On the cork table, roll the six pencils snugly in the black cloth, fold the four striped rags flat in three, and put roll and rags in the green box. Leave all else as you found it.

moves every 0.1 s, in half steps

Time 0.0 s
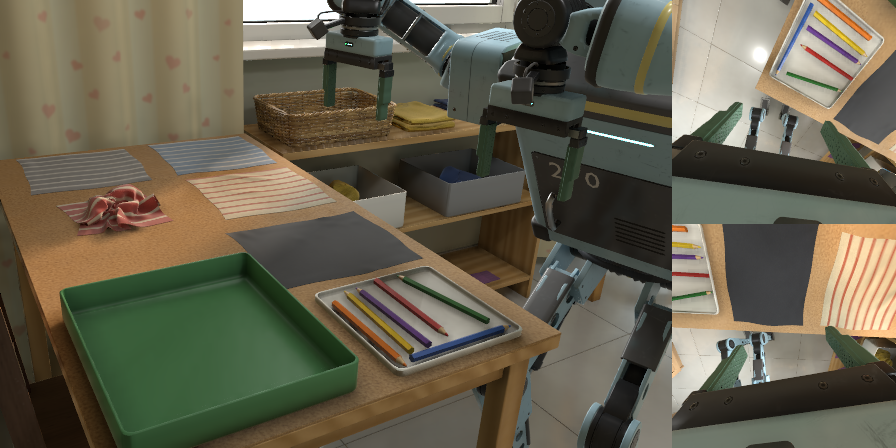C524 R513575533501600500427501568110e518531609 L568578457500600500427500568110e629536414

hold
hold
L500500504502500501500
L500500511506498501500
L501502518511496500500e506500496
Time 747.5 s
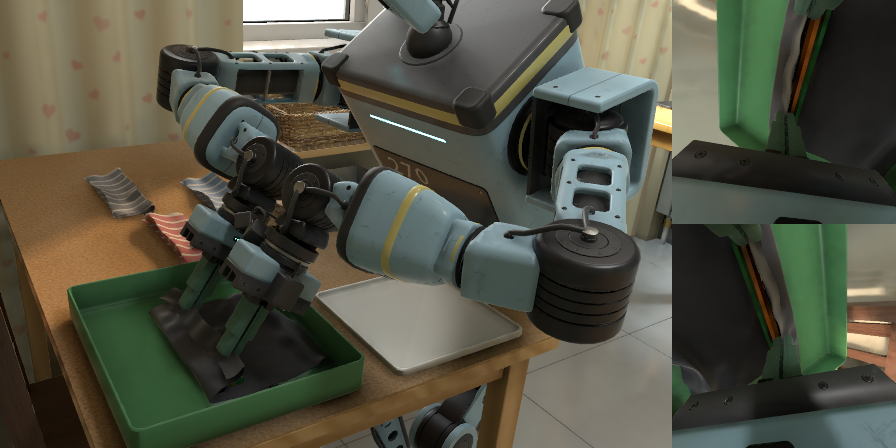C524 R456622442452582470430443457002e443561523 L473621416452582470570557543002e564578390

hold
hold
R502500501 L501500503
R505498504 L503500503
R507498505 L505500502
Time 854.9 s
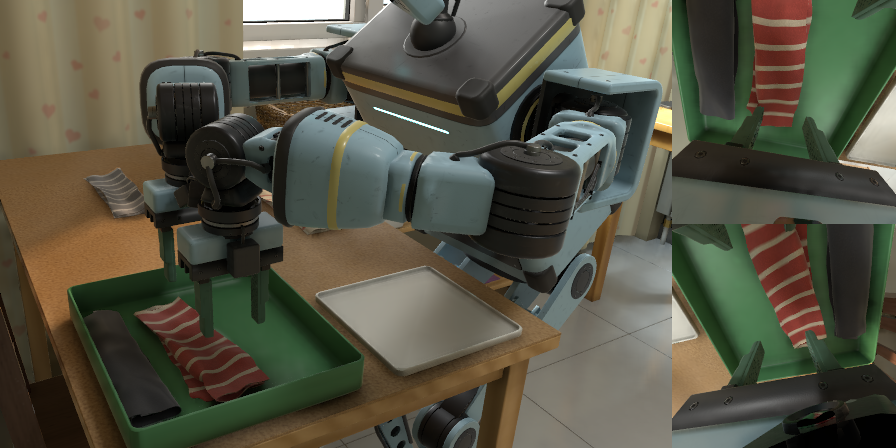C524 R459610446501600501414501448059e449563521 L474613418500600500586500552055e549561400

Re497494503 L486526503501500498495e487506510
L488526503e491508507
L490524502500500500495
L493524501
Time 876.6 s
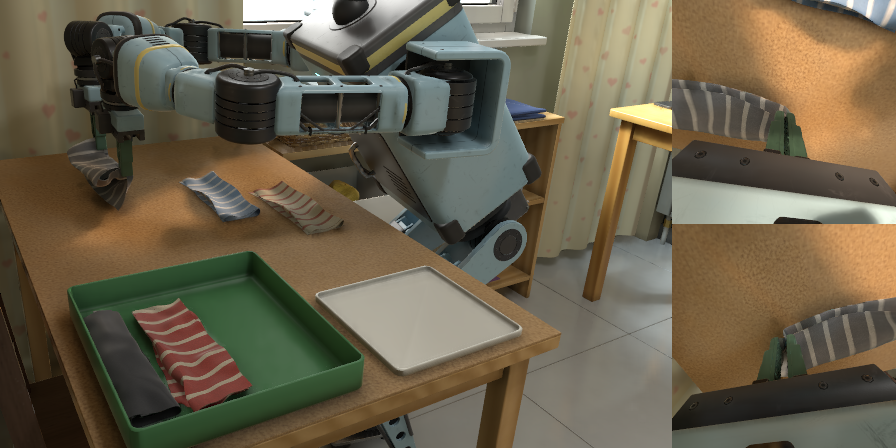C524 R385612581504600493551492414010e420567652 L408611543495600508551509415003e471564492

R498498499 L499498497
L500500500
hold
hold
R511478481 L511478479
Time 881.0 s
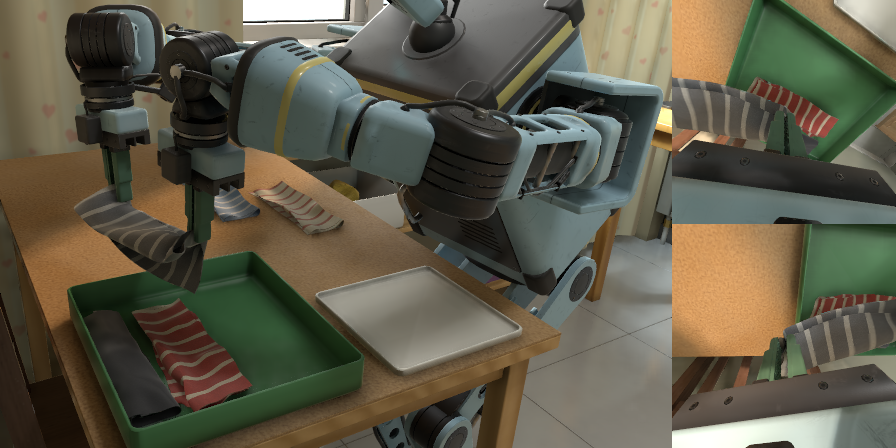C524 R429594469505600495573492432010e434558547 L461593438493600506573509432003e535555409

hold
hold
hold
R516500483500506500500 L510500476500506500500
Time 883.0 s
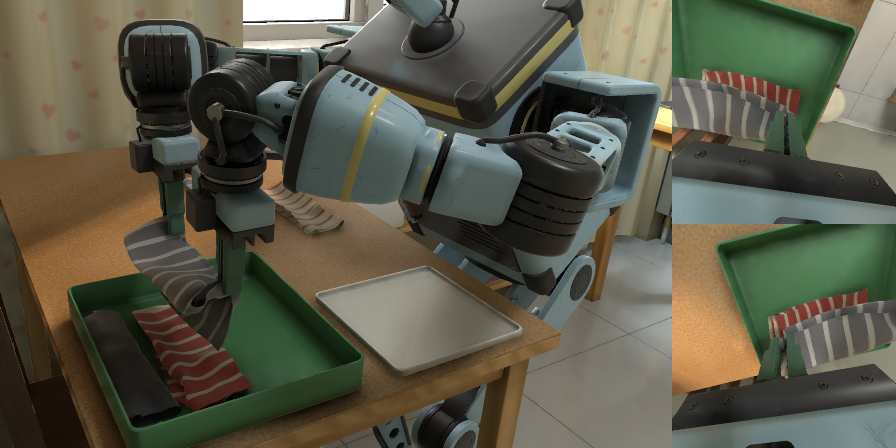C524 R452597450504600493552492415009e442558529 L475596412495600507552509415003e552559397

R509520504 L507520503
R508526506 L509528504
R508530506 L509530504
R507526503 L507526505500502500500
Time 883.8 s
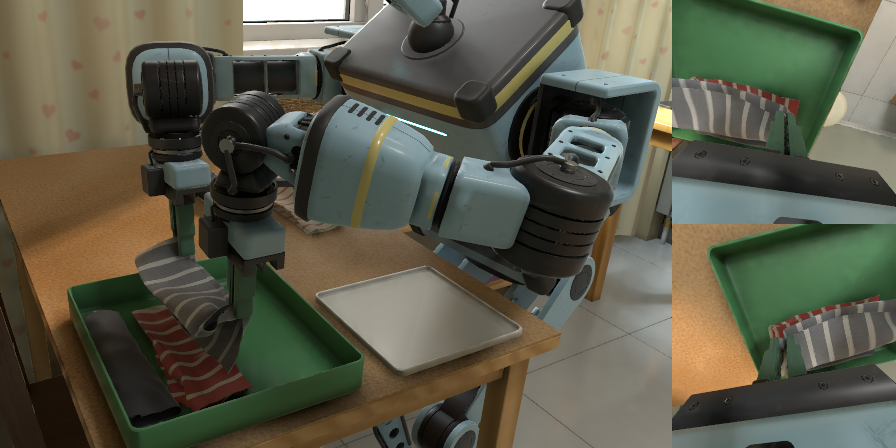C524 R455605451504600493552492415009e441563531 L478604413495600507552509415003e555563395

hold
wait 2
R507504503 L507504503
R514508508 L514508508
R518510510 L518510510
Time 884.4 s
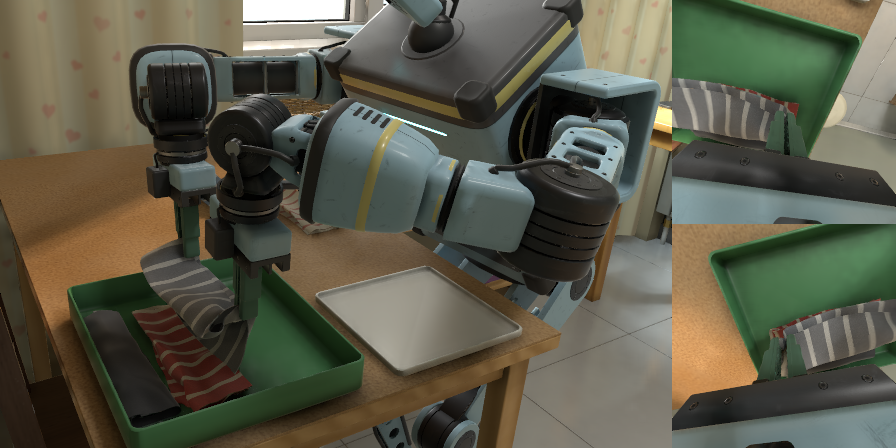C524 R456606452504600493552492415009e440563531 L479605414495600507552509415003e556564395

R518510510 L515512511
R518512510 L516514509
R516514509e495500511 L518514510e513500495
R516516509 L518514510
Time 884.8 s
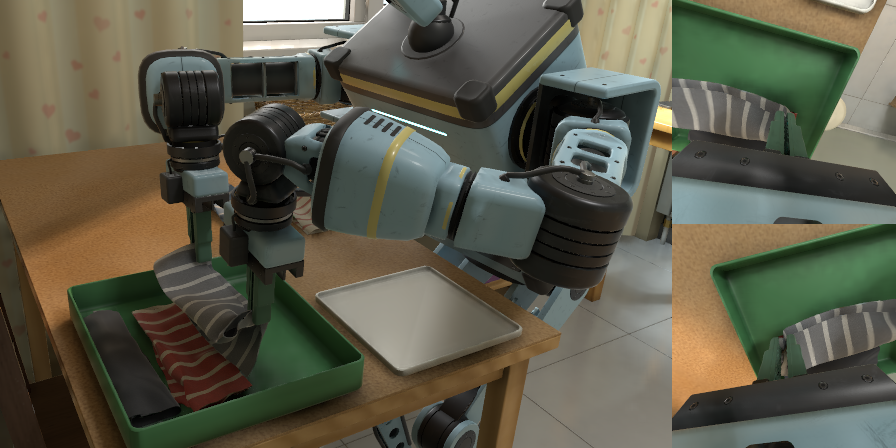C524 R460609454504600493552492415009e440564533 L483608416495600507552509415003e559565393

R517516512 L518514510
R517518512 L518518510
R518518510 L517518512
R518518510 L517520512
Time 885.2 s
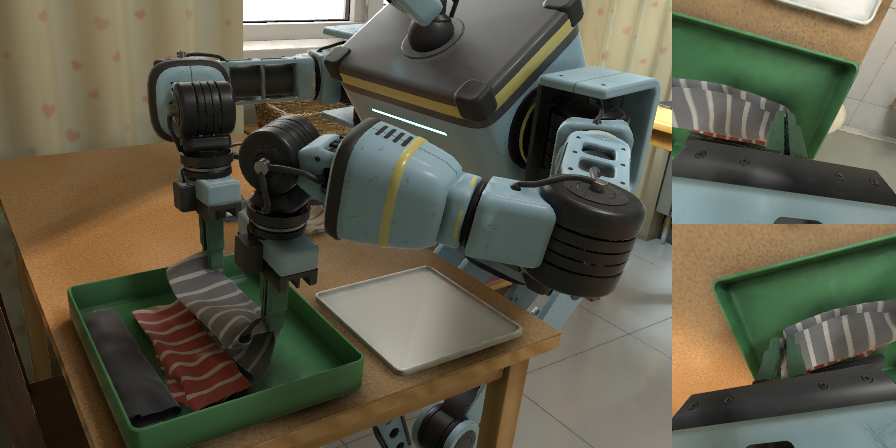C524 R464613457504600493552492415009e439566534 L487612418495600507552509415003e562566392

R518518510 L518520510
R516520509 L516518509
R515520511 L516518509
R515520511 L516520509
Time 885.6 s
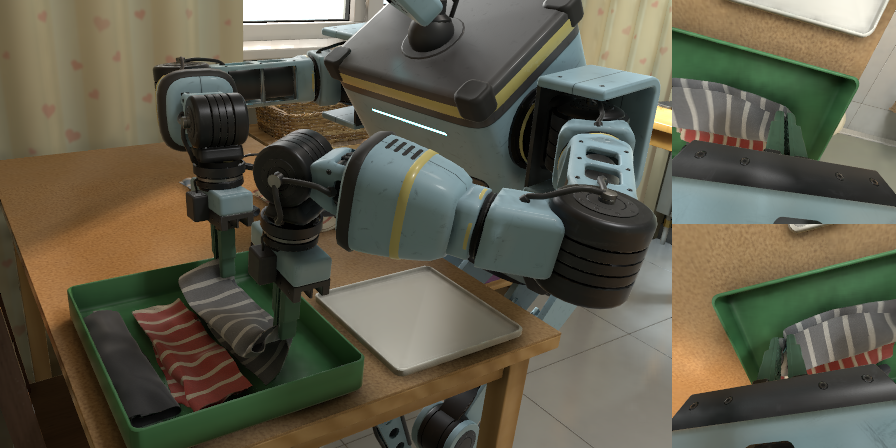C524 R467617459504600493552492415009e439569535 L491616420495600507552509415003e565569391

R516520509 L516520509
R515518506 L514520508
R512518507 L512518507
R512518507 L512518507
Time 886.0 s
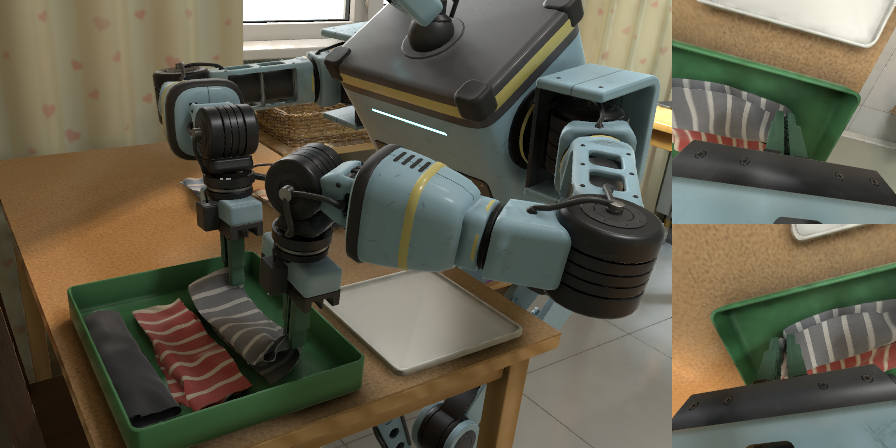C524 R470622461504600493552492415009e438571536 L493620422495600507552509415003e567571391

R510518507 L510518507
R508516506 L510518507
R509516504 L508516506
R509516504 L509514504
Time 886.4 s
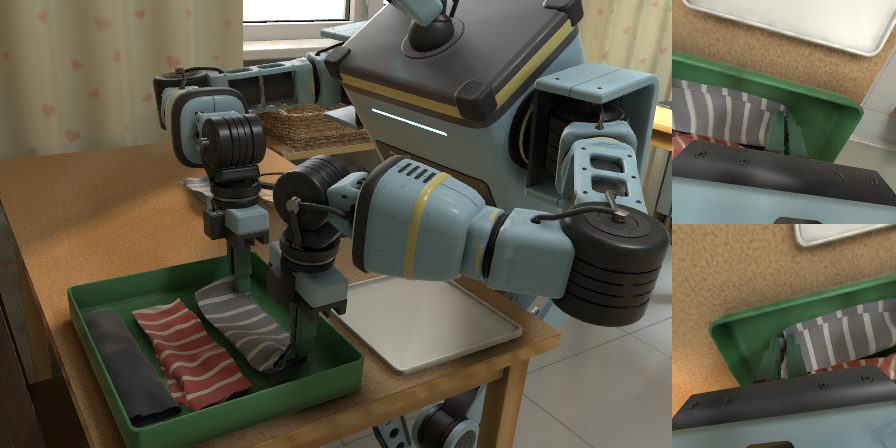C524 R472625462504600493552492415009e438573536 L495624424495600507552509415003e569573391

R509514504 L507514503
R505510502 L505510502
R504506502 L504506502
hold
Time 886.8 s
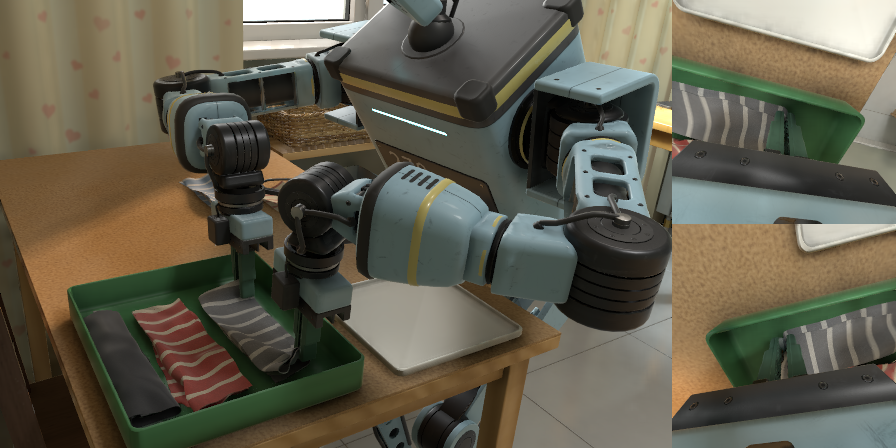C524 R474627462504600493552492415009e439575536 L497626424495600507552509415003e570574390

hold
hold
R497500503500500500510 L502500495500500500512
R496500505500500500514 L506500492500500500521
R497498507 L507498490
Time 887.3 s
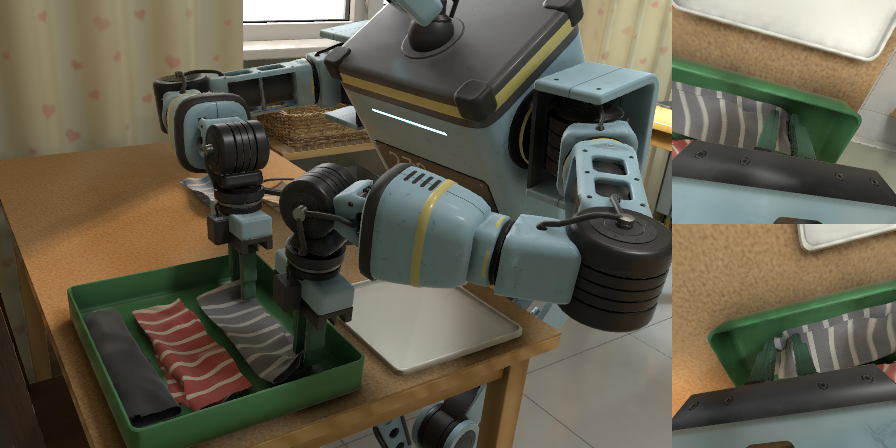C524 R473627463504600493552492415024e438575537 L497626423495600507552509415017e571574390

R496498509500500500509 L506498492500500500509e508490497
R493498510 L504498491
R494498508500500500509 L504498491500500500509
R494498508 L507500490
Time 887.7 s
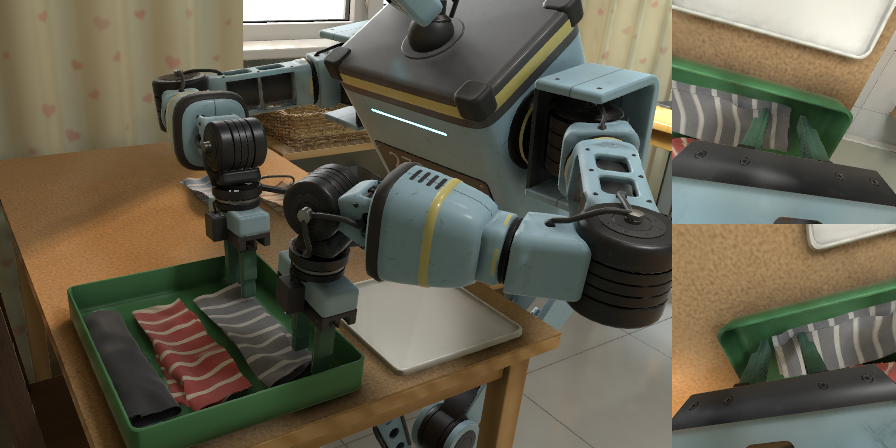C524 R472627465504600493552492415039e437575539 L498625421495600507552509415040e573573390

R494500508 L506500492
R496500505 L504498495
R499498502 L501498498
R500490500e498486499 L500492500
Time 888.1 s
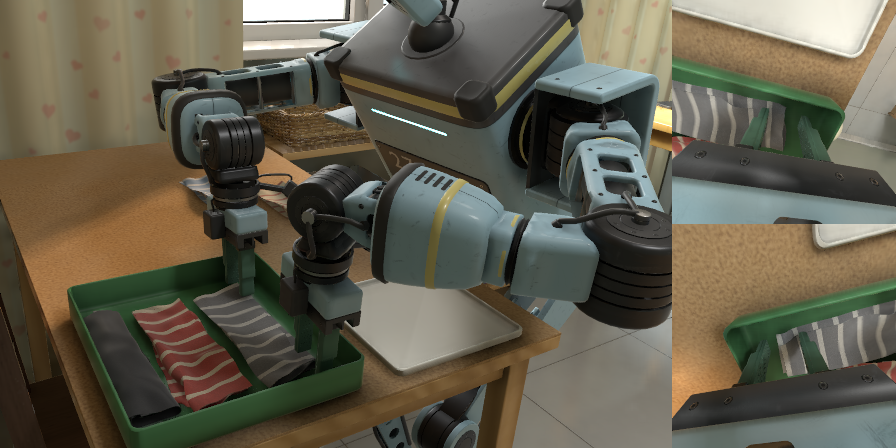C524 R471626466504600493552492415042e437575540 L499625420495600507552509415042e574573389

R500484500 L500484500
R500474500 L500474500
R500468500 L500468500
R500462500 L500462500
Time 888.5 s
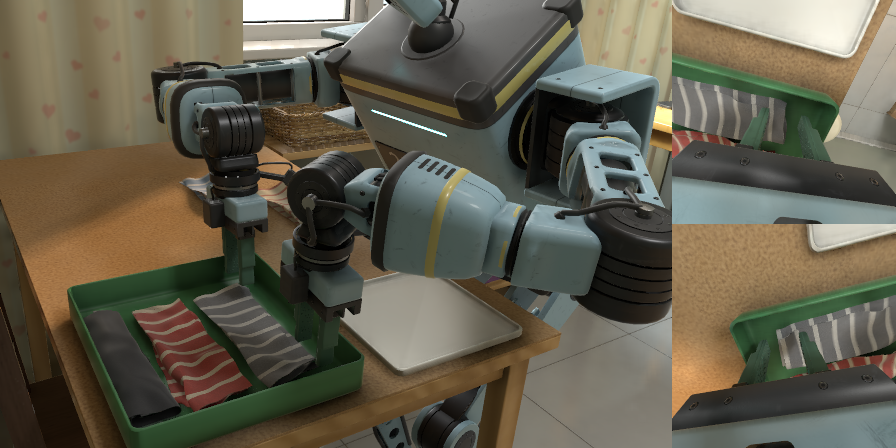C524 R471622466504600493552492415042e437571540 L499621420495600507552509415042e574571389

R502458501 L500458500
R500458500 L500458500
R500462500 L500462500
R500474500 L500472500
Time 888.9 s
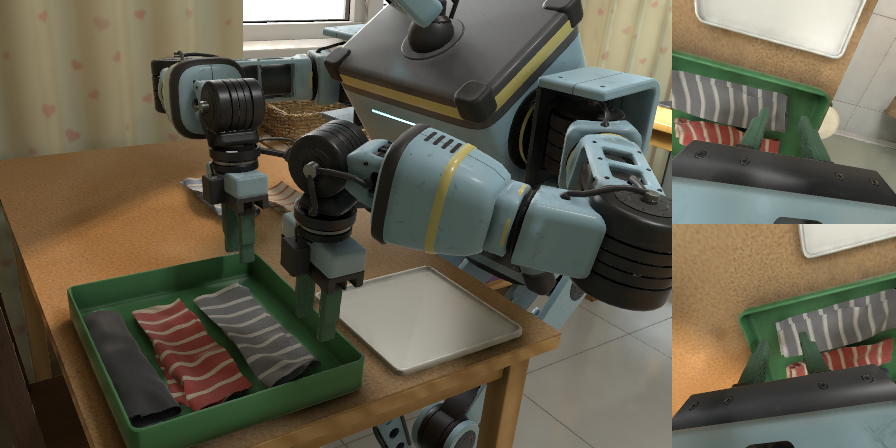C524 R471613466504600493552492415042e437567539 L499612420495600507552509415042e573567389

R500482500 L498482499
R500490500 L500492500
L500498500
hold
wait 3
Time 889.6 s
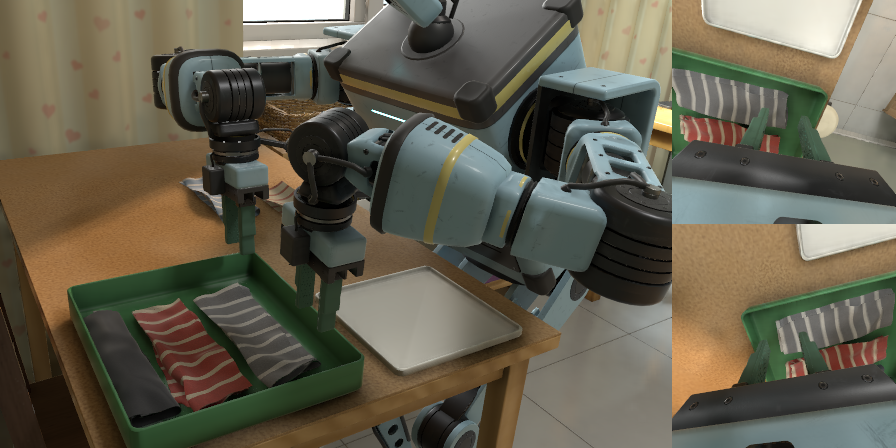C524 R471610466504600493552492415042e437566539 L499609420495600507552509415042e573566389

B498496496
B494491490
L498498504 B490485483
B486479477
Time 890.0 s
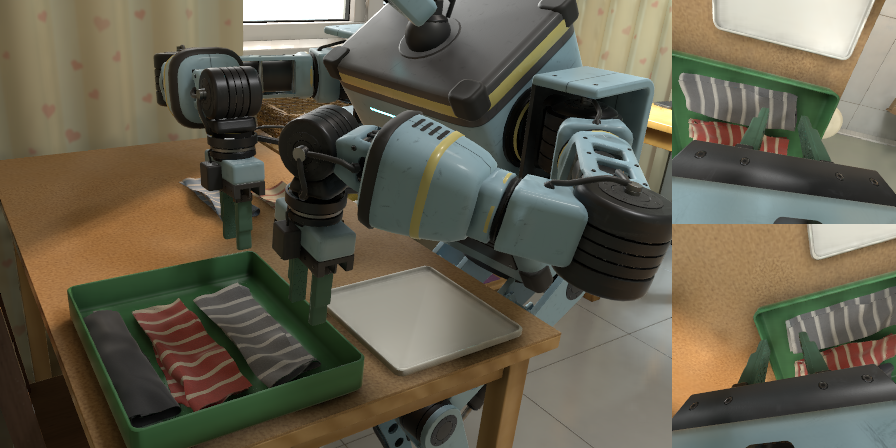C524 R469610472504600493550492414042e436566547 L496609426495600508550509414042e569566393

B483474471
B480471466
B478468463
B477466461
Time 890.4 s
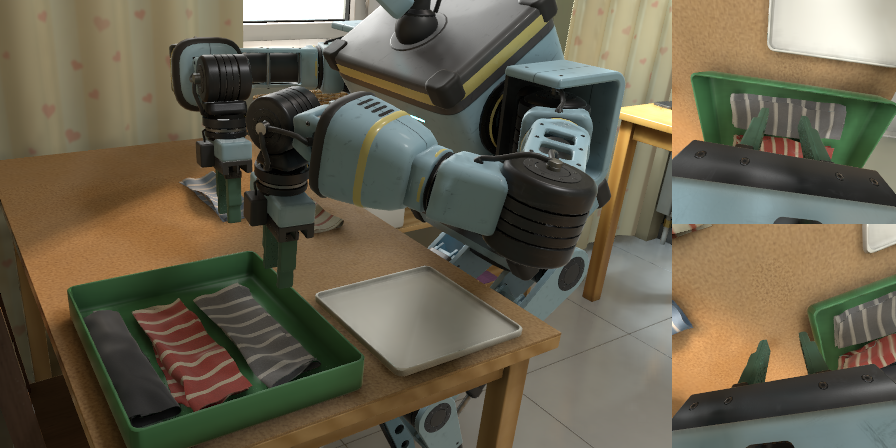C524 R463610498503600493541492409042e438566575 L485609449496600508541509409042e554566409

B477466461
B477467461
B478468463
B480471467
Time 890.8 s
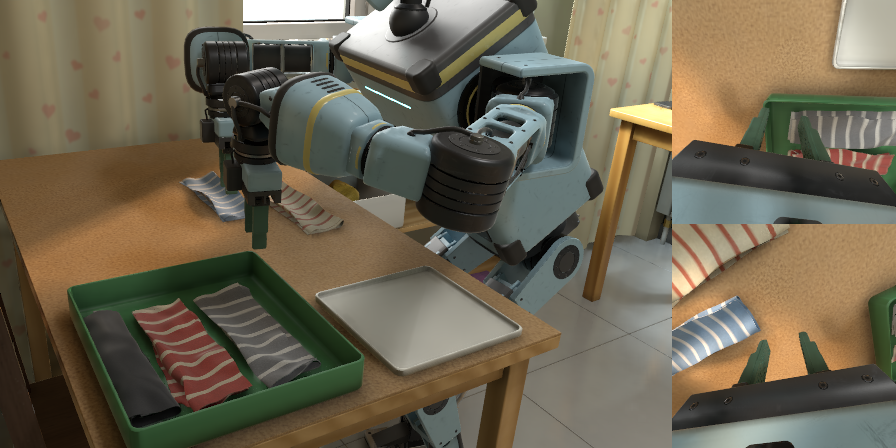C524 R459610528502600492530492405042e443566608 L475609477497600508530509405042e539566429

B483475472
B486480477
B490485483
B495491489
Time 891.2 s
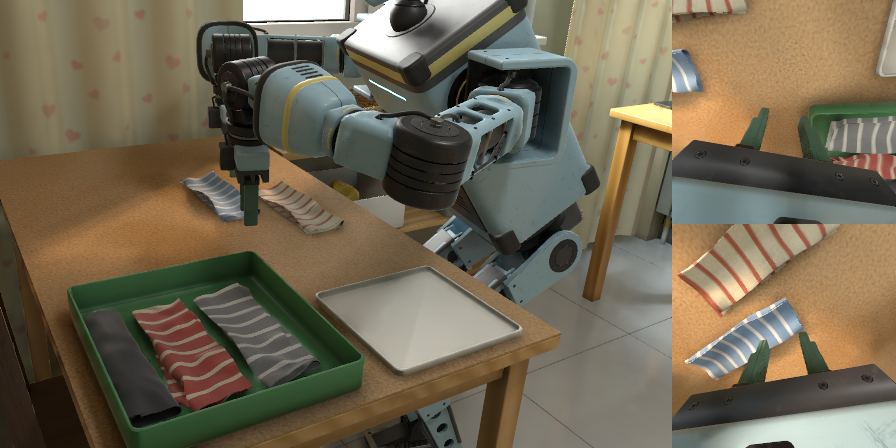C524 R459610547502600492523492403042e448566628 L471609495498600508523509403042e531566443

hold
hold
hold
R500500500
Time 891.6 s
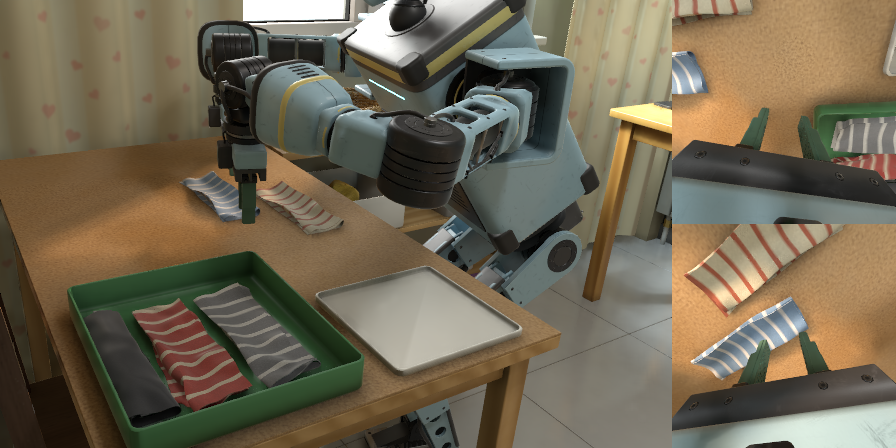C524 R458610548502600492522492403042e448566629 L470609496498600508522509403042e530566444

hold
hold
hold
R496500509500498500500 L500500511500498500500
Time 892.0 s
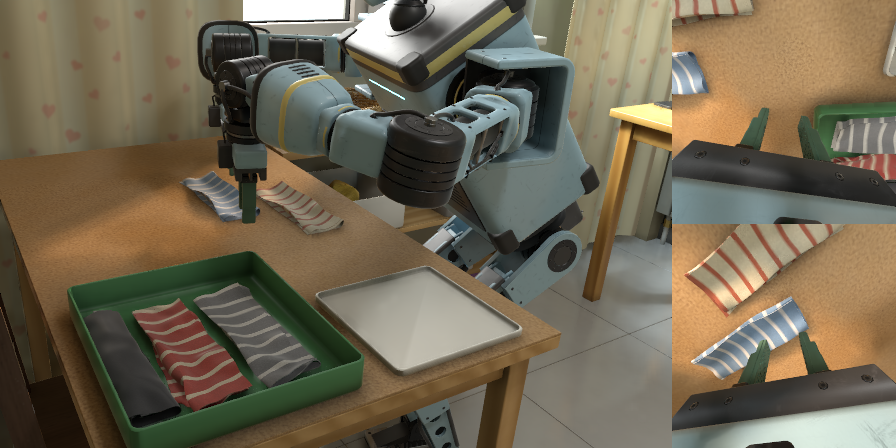C524 R458610549502600492523492403042e449566629 L470609497498600508523509403042e530566444

R491502520500496500500 L499502523500496500500
R486504533500494500500 L497502536498494499500
R482504542502490501500 L497504547498492499500
R477504553502488501500 L498504560500488500500
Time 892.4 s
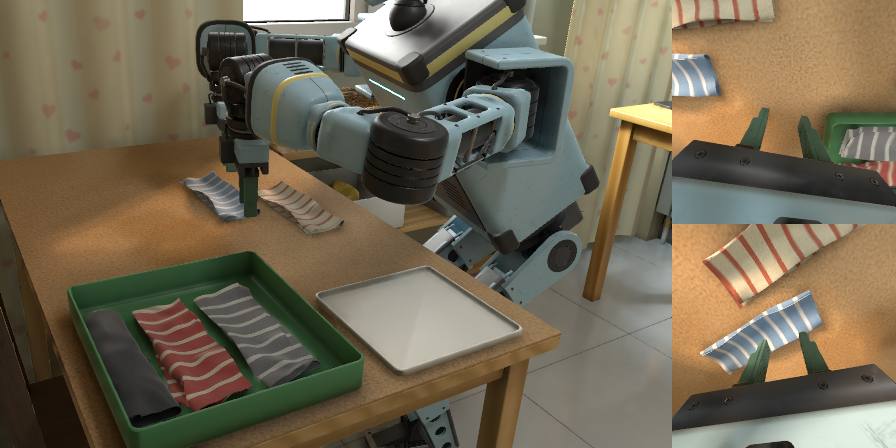C524 R455611557502600493528493404042e448566636 L469610505497600508528508404042e525566447

R474504560502488501500 L498506569500486500500
R471506566500486500500 L498506575498486499500
R471506566500486500500e509500565 L496506575498486499500e454494541
R471506566502486501500e512496562 L496506575498486499500e452492545
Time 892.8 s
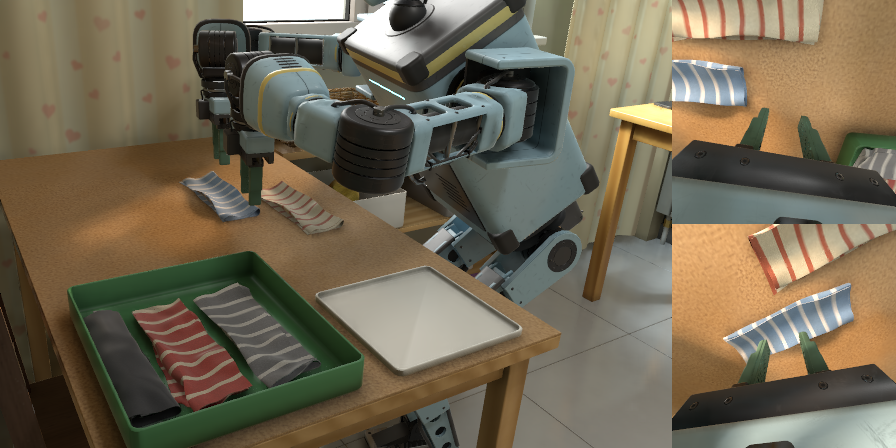C524 R448612571502600494538493408042e450568649 L469611521497600506538507408042e516567455

R472504564502486501500 L496506575498486499500e452496549
R474506565502486501500 L496504575500486500500e456500551
R472506564502486501500 L497504573500486500500e461500549
R475504557502488501500 L498504565500488500500e467498545
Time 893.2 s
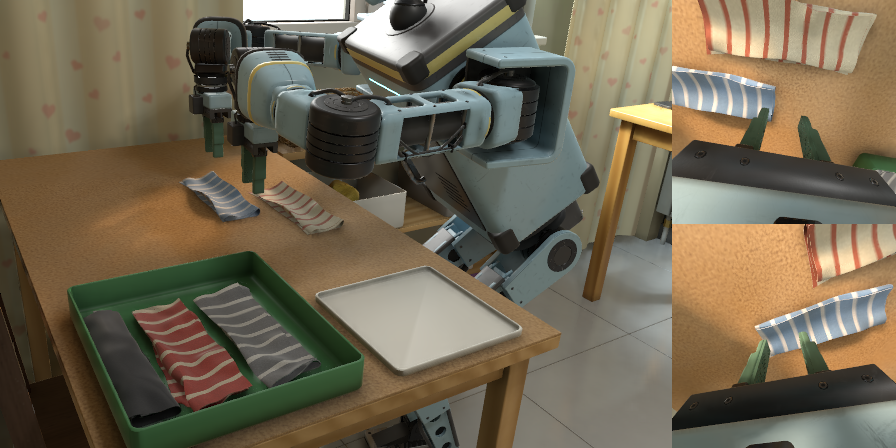C524 R443613583502600495546494412042e453567662 L468612535497600506546506412042e506566466

R479504548502490501500 L498506554500492500500
R485502535 L498504539500494500500
R490502524500496500500 L500502526500494500500
R494502513 L498500514
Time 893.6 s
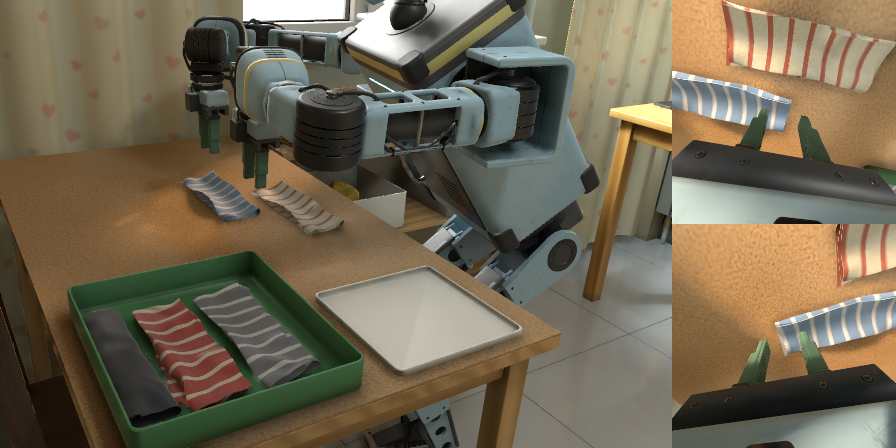C524 R440614592503600495551495414042e456568669 L468613545497600505552506415042e502566473

L500500504
hold
hold
hold
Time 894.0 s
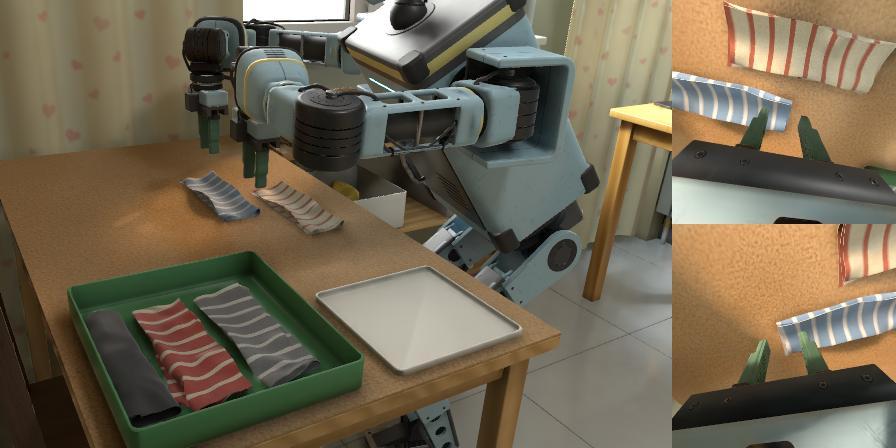C524 R440614592503600495551495414042e456568669 L468613545497600505552506415042e501566473

R501520498 L498520499
R500538496 L498538499
R500544496 L498544499
R500538496 L498540499
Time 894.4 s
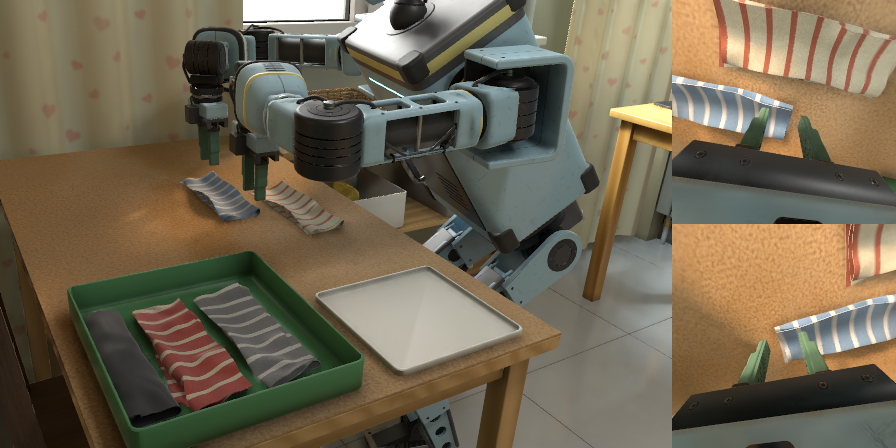C524 R440620591503600495551495414042e456571669 L467619545497600505552506415042e501570473

R500534496 L498534499
R499530497 L498530499
R499524497 L498524499
R501520498 L500520500
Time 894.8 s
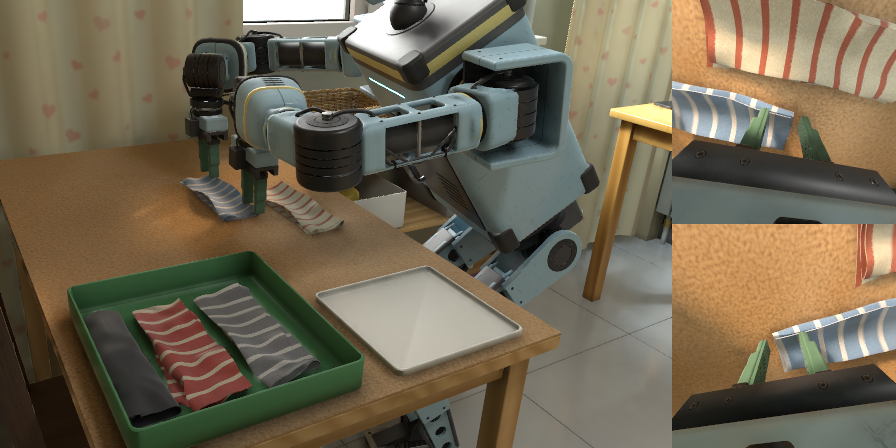C524 R440627590503600495551495414042e456574668 L467626545497600505552506415042e502574473

R500514500 L498512499
R500508500 L498508499
hold
hold
R500500500
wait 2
R500502500 L500502500
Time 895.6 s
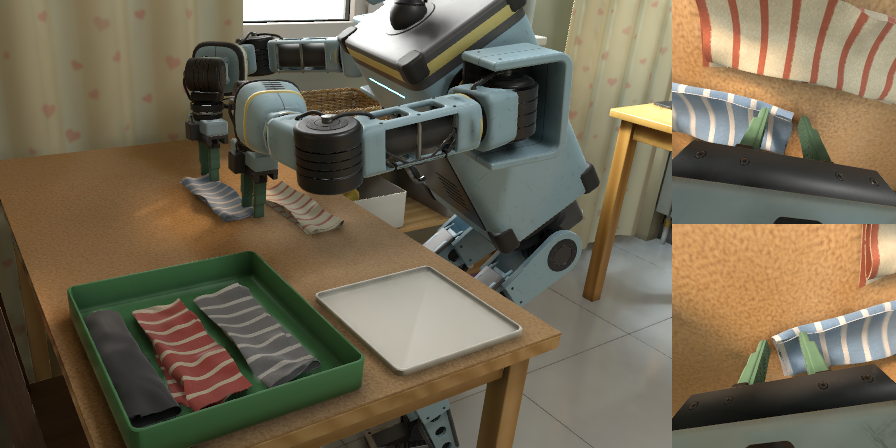C524 R440629590503600495551495414042e456575668 L467628545497600505552506415042e502575473

R500506500 L500506500
R500508500 L500510500
R500506500 L500508500
R500504500 L499506502
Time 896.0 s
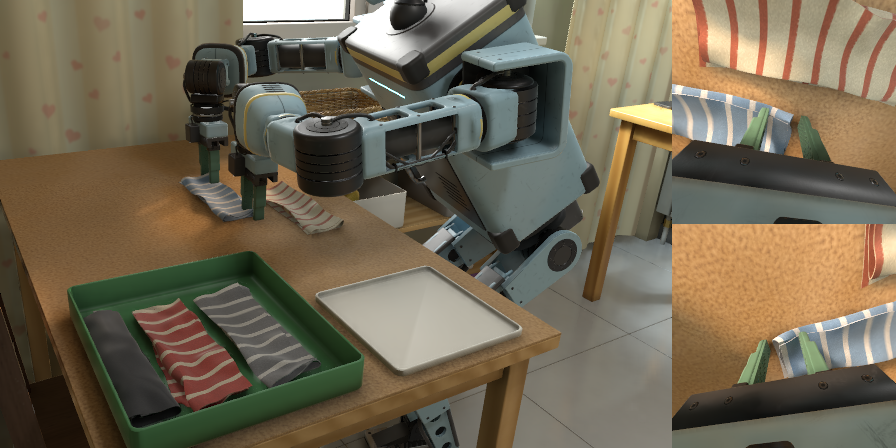C524 R440630590503600495551495414042e456575668 L467629545497600505552506415042e502575473

L499508502
R500504500
R500506500 L500506500
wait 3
R500504500
hold
hold
R501504498500500500496 L499506502500500500496
L498506504
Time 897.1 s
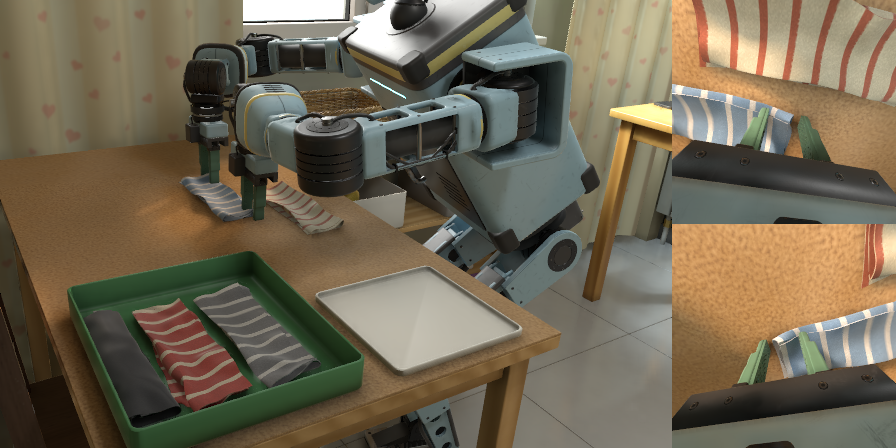C524 R440630590502600496551495414038e456575668 L467629545497600505552506415038e502575473

R503504497499500497495 L498506504500500500496
R504504495 L498506505
R502506495498500499495 L498506504502500501495
R503506493 L498506505
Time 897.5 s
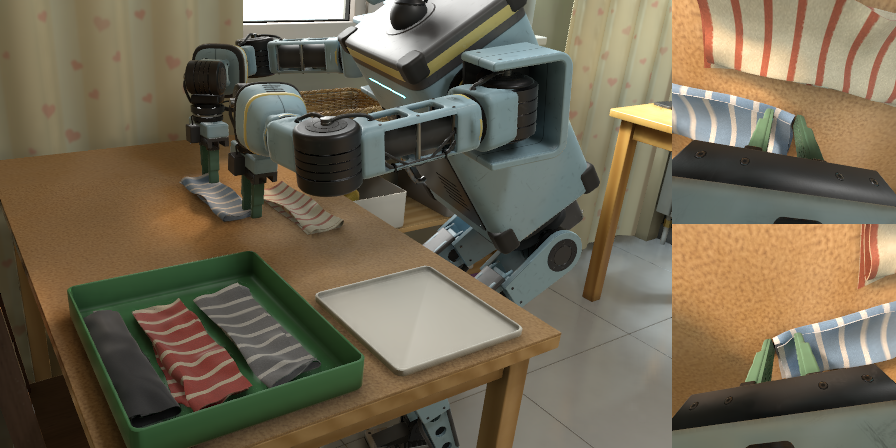C524 R440630589503600495551494414029e456576668 L466629546496600506552507415030e502576474

R504504495498500499495 L498506504501500498495
R505504493 L498504505
R502504495499500497496 L498506505500500500496
R502506495 L498506505502500501500
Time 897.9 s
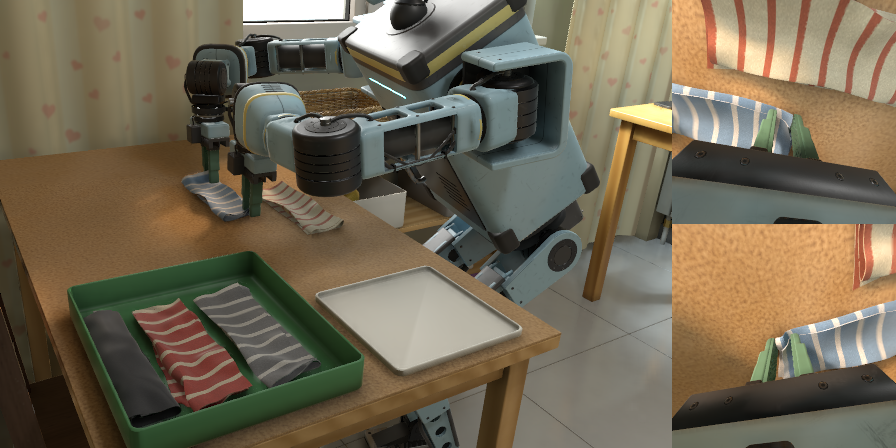C524 R441630588503600494551493414020e456576667 L466629547496600506552508415022e501576474

R502506496498500499496 L498504505502500501494
R504504495 L495506507
R504506495501500498492 L494506508500500500491
R507506490501498498492 L493504510500500500491
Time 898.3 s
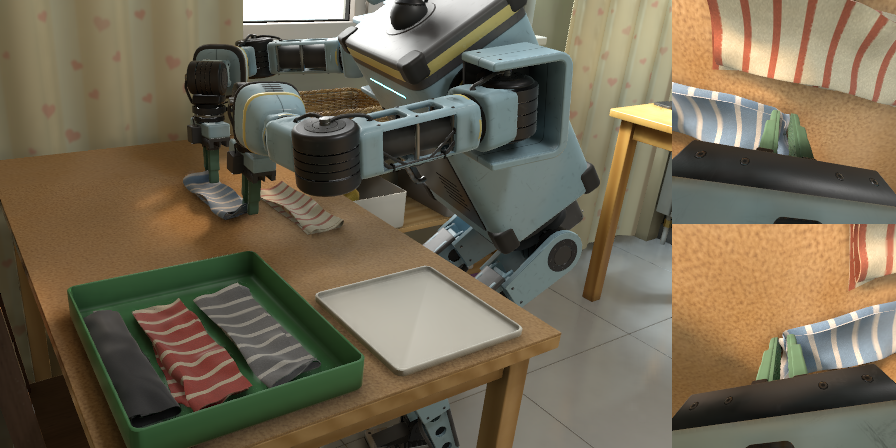C524 R441630587504600493551492414007e456576667 L465628548495600507552509415010e501576475

R503506493 L495508507500500500495
R502504495 L497508503
hold
R501506498500500500500 L498506499
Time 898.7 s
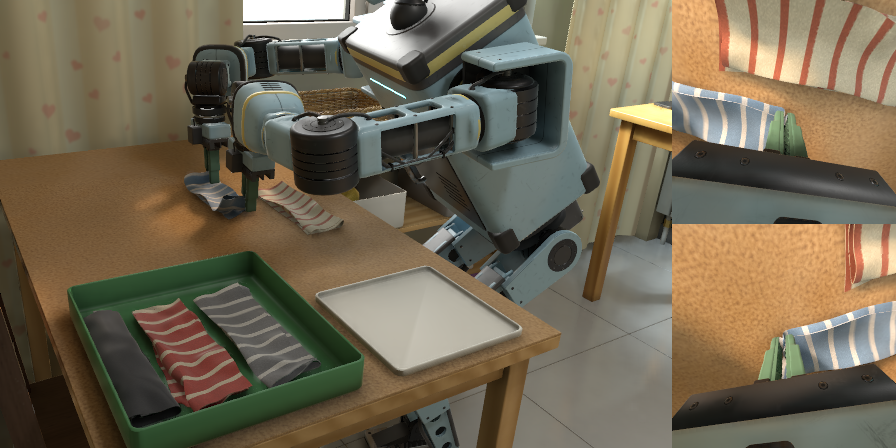C524 R442630586504600493552492415007e455576666 L465628549495600508552509415004e501576476

hold
L499506497500500500490
hold
hold
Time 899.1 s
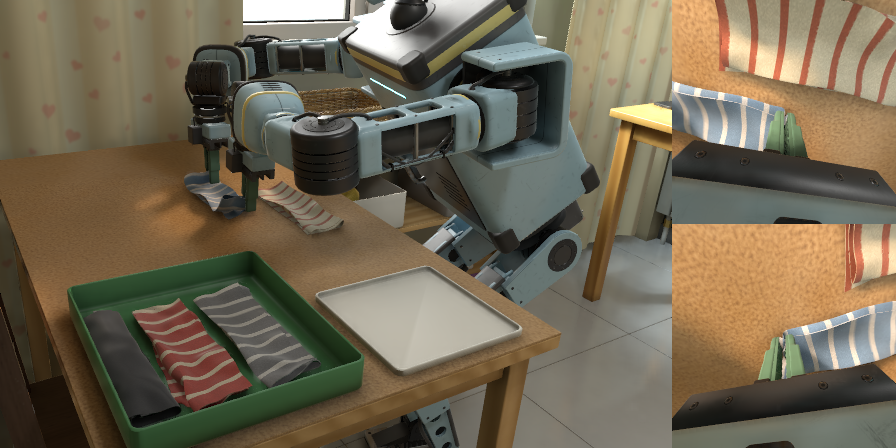C524 R442630586504600493551492415007e455576666 L465628549495600508552509415004e501576476

R501504498 L498504499
R501502498 L498502499
R501498498 L499498497
R501496498 L499496497
R500490500 L498490499
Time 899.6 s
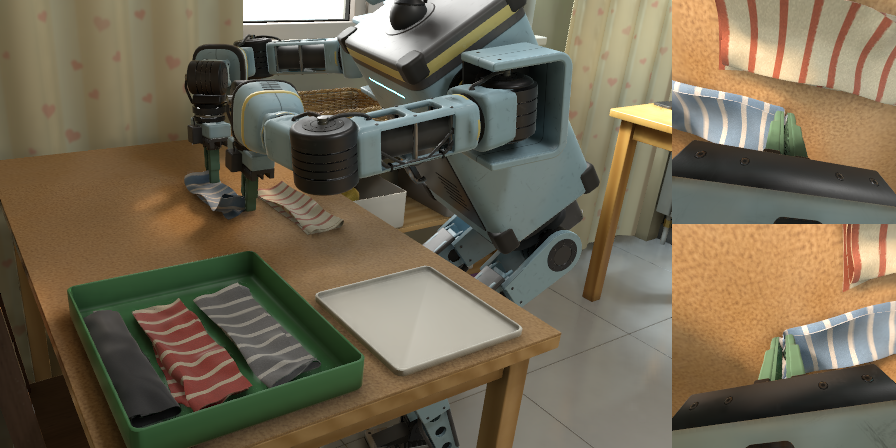C524 R442629586504600493552492415007e455576666 L464628549495600508552509415004e501576476

R498486499 L498486499
R496482498 L498482499
R497480497 L496480498
R496478498 L496480498
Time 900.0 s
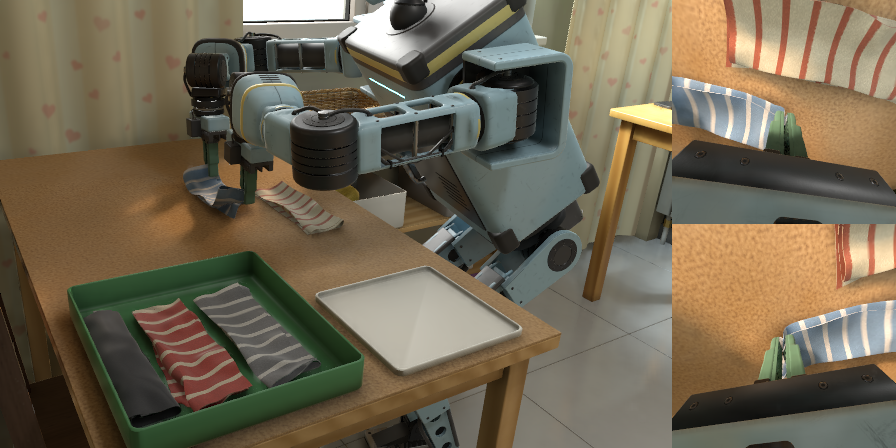C524 R441626586504600493552492415007e455575665 L464624548495600508552509415004e500574476

R496480498 L496480498
R496486498 L496484498
R498492499 L496490498
R498496499
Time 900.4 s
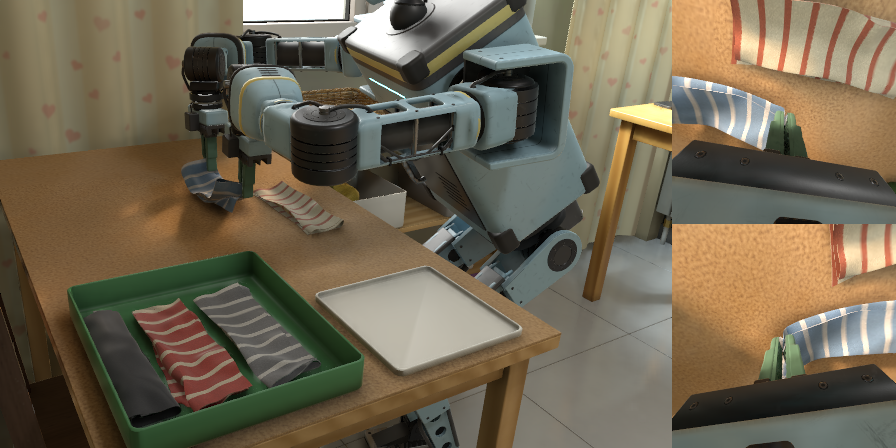C524 R441622585504600493551492415007e455573665 L463621548495600508552509415004e500572476

hold
hold
hold
R500500500500500500497
hold
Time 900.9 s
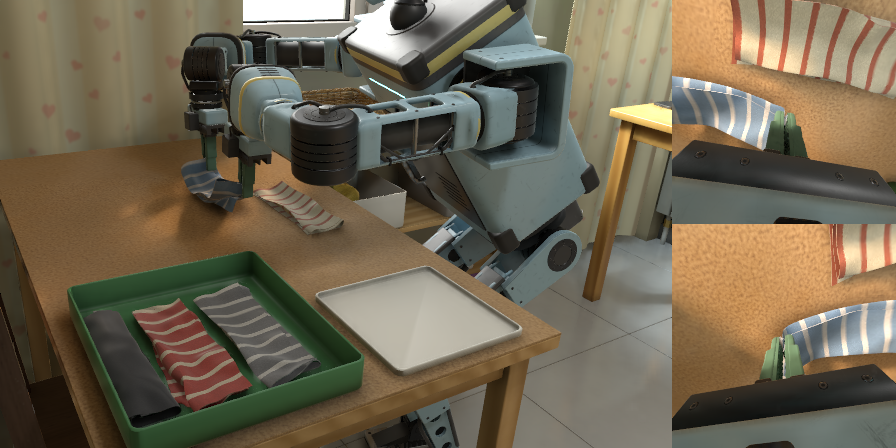C524 R441622585504600493551492415005e455573665 L463621548495600508552509415004e500572476

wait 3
L500498500
R500496500 L498494499
R496490498 L496490498
R495484496 L495486498
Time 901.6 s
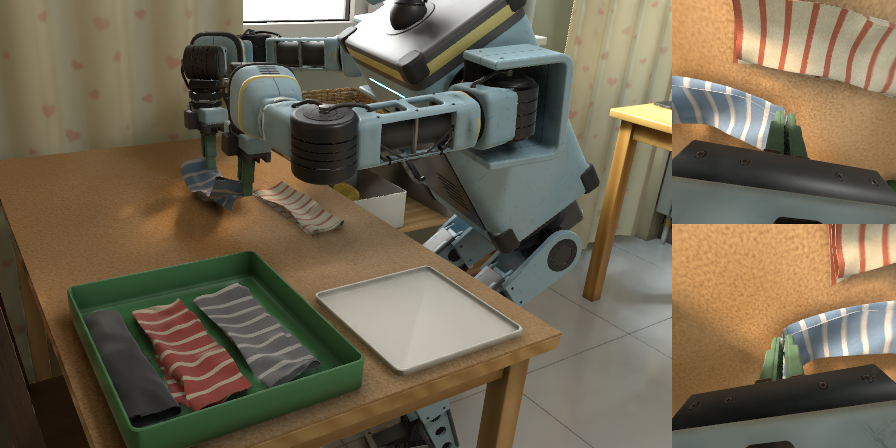C524 R440621585504600493551492415005e454573665 L463620548495600508552509415004e500572476

R493482495 L493484495
R493486495 L493484495
R495490498 L495488496
hold
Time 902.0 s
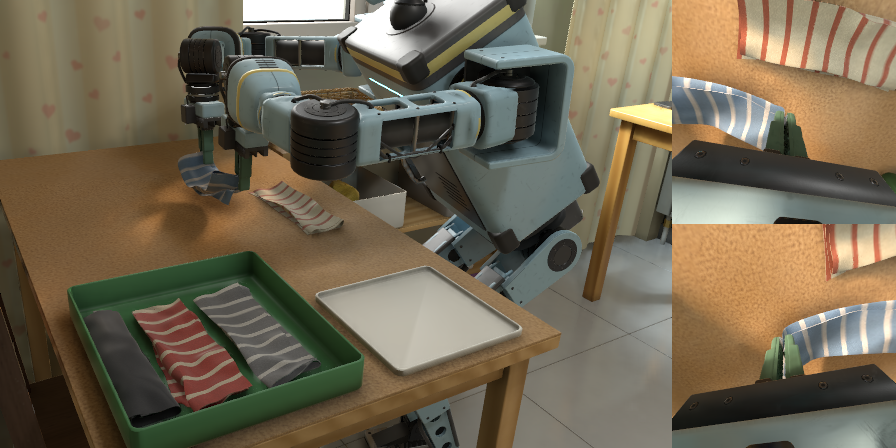C524 R439618584504600493551492415005e454572663 L462617547495600508552509415004e500570475

R500498500
hold
hold
R500474480 L498474480
R498450460 L497450462
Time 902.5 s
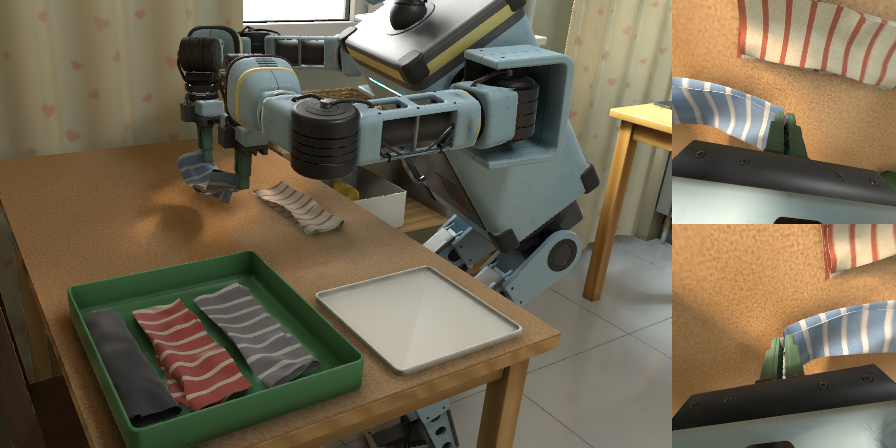C524 R439616583504600493551492415005e453571662 L461615546495600507552509415004e501569474

R498442454 L498442454
R499450458 L499448458
R498454464 L497454462
R497458466 L497458466
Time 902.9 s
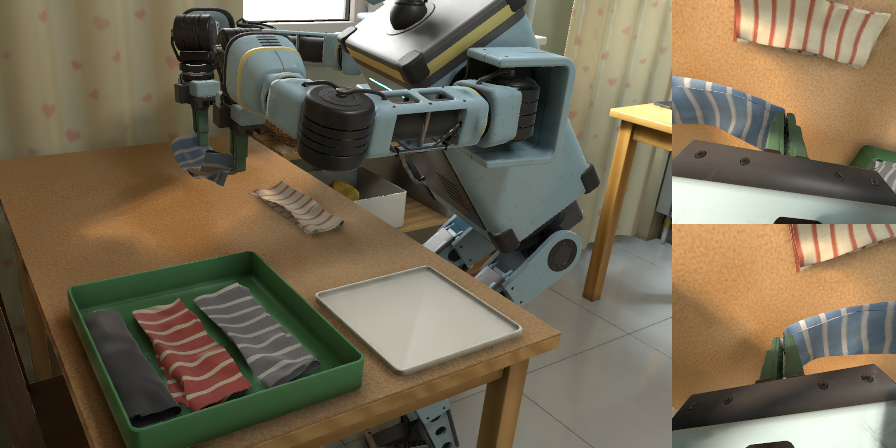C524 R439606575504600493551492415005e450566652 L461604537495600508552509415004e504564469

R500462470e494474469 L499464471
R500468474 L498468475e510476487
R498474480 L498474480499500497500
R498480484 L498480484
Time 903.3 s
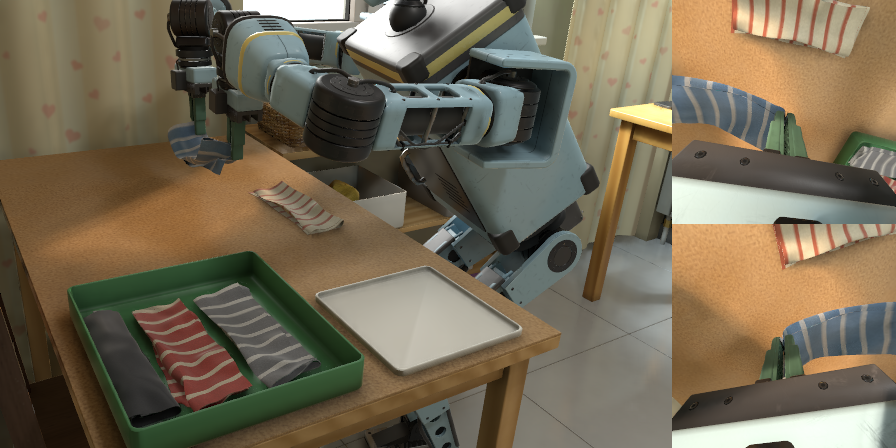C524 R438597568504600493551492415005e449561646 L461596531495600508552509415004e506559466

R500488491 L500488489
R498492495 L501492494
R499496497 L499496497
hold
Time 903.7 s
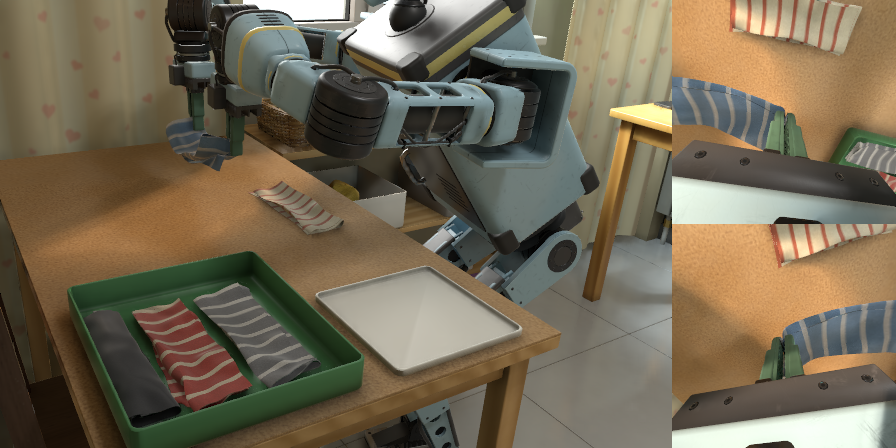C524 R438595566504600493551492415005e449560644 L461594529496600507552508415004e507558465

L500500500
R500500500
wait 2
B501502502
B504506506
